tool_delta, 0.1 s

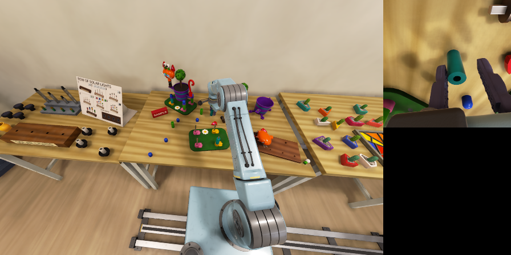R 146 650 692, 0 100 1, 42 1 -91, 37. Base. Camera 693, 0 78 63, 100 0 0

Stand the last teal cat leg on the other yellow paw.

R500500500 B500500500
